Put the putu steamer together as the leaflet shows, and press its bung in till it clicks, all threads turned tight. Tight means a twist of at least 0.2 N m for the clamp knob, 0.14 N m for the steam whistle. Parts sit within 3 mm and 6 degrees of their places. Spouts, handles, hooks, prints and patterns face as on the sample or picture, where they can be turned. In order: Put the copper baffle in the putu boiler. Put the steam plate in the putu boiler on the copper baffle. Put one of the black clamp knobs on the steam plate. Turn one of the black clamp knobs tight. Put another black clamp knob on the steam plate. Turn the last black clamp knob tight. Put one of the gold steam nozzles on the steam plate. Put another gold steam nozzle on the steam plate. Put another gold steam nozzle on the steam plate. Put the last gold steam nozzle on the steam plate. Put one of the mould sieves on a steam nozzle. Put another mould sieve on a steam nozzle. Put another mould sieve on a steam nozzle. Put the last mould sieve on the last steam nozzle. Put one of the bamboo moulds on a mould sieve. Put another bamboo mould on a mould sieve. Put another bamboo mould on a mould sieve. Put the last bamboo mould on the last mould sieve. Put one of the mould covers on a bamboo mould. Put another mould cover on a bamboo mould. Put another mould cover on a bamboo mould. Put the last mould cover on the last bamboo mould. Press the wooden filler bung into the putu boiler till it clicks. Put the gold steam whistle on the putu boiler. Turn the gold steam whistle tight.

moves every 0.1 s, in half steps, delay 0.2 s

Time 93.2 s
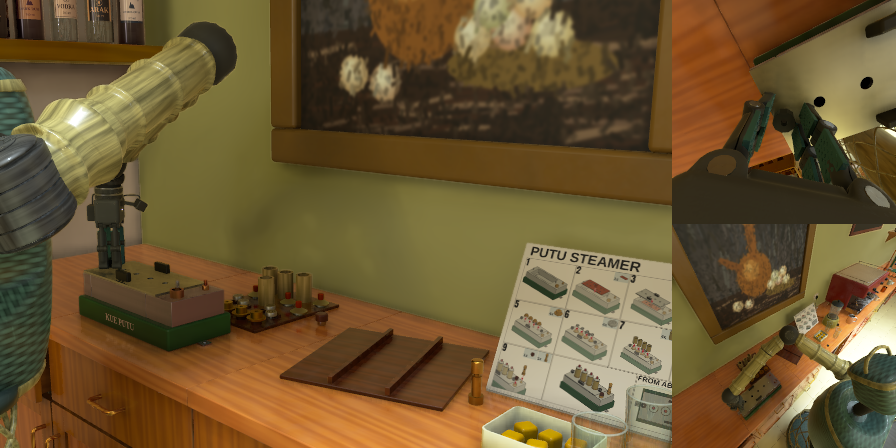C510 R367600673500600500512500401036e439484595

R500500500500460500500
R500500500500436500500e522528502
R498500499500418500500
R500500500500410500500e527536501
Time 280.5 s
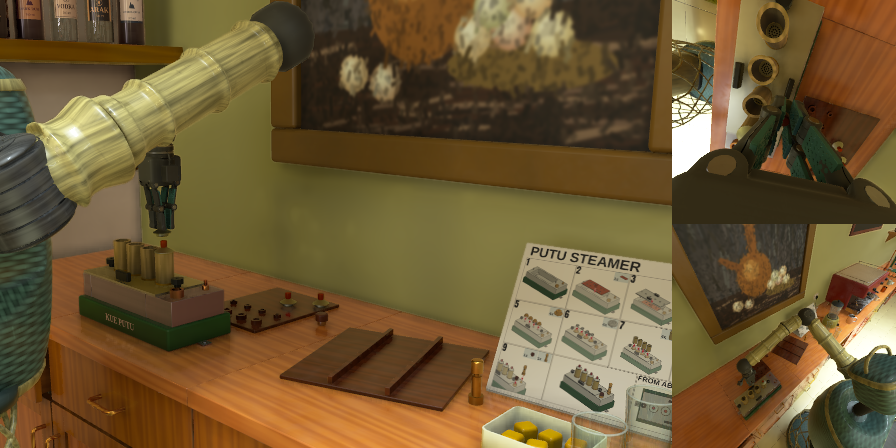C510 R400572655501600500568499574009e476478569

R472502482
R490516493
R496518499
R498514499
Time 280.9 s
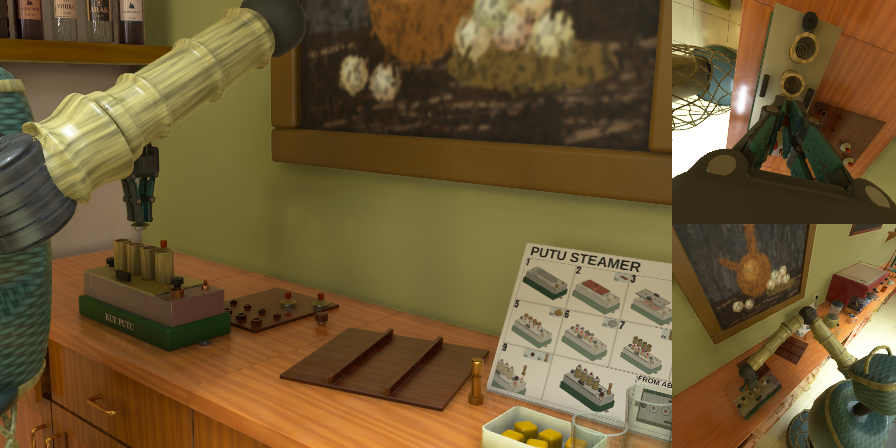C510 R391569648500600500568500574009e472472568

R498512499
R500508500
R500506500
hold
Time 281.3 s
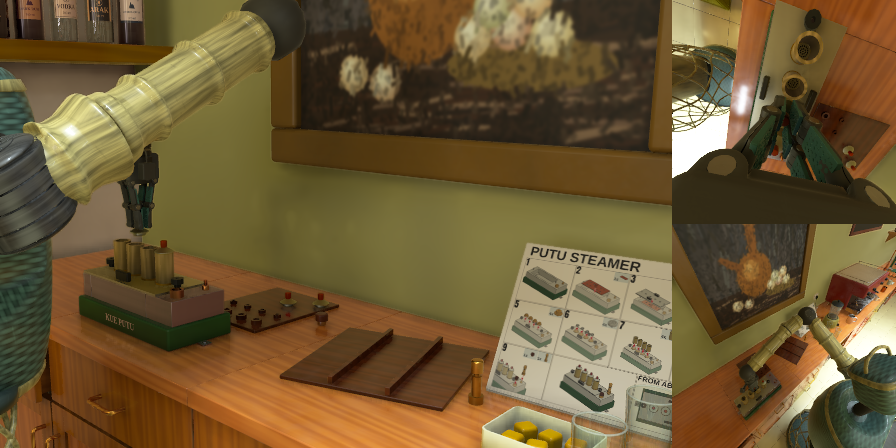C510 R391572648500600500568500574009e472473569

hold
hold
R512504495e514508494
R524512488
R529518485
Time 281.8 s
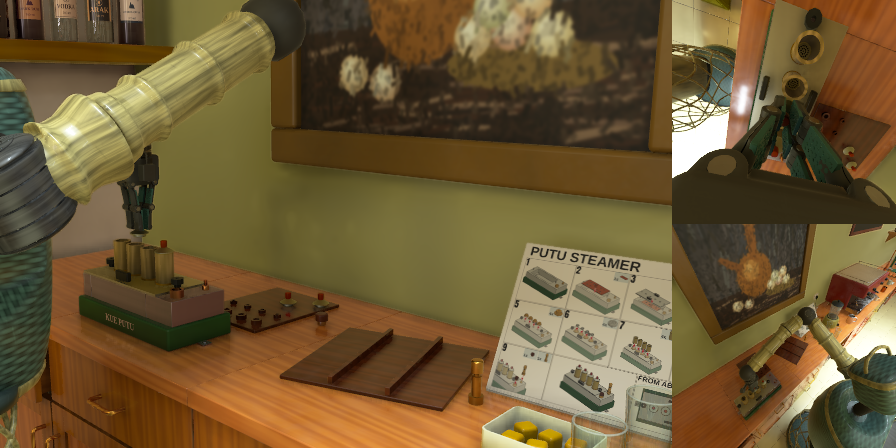C510 R391572648500600500568500574009e472474570

R524522488
R512520493
R502518499
R500518500
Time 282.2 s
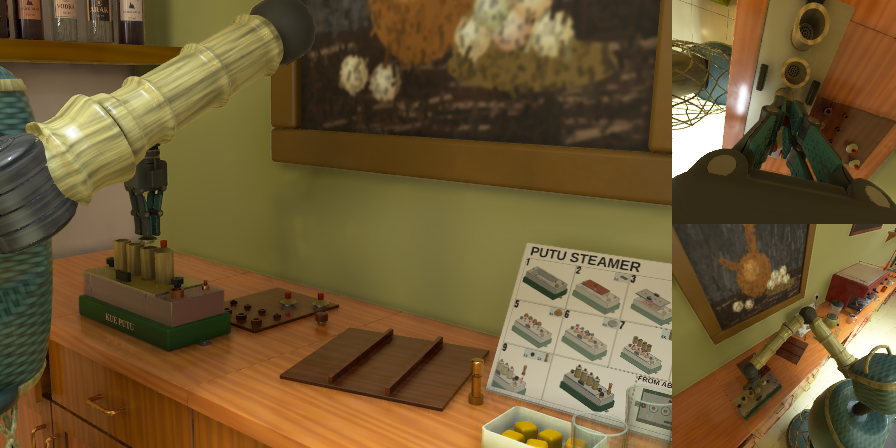C510 R397576646500600500568500574009e476475567

R500516500
R498508499e503510503
R498502499
hold
